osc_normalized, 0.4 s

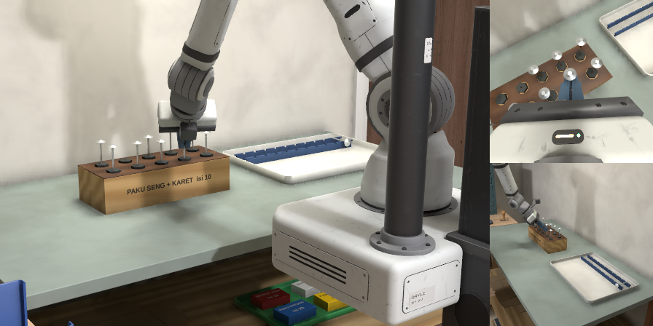R 584 96 113, 64 -31 -70, -44 -90 0, 2. Base. Camera -813 948 506, 78 -56 -26, -58 -81 0

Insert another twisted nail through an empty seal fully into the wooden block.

[-0.004, 0.003, 0.043, -0.005, -0.018, -0.001, 0.72, 0.000, 0.000, 0.000]
